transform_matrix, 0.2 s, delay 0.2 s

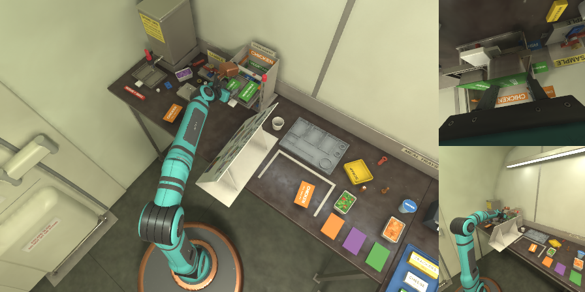R 826 145 1031, 83 -17 -54, 20 98 0, 56. Base. Camera 75 -260 2041, 39 27 -88, 46 -88 -6
matrix: -0.527 0.199 0.827 0.826 0.107 0.980 -0.168 0.145 -0.843 0.000 -0.537 1.031; gripper: 0.056
base: 0.000 0.000 0.000

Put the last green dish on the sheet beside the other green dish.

matrix: -0.556 0.198 0.807 0.867 0.111 0.980 -0.164 0.137 -0.823 -0.001 -0.567 1.032; gripper: 0.053
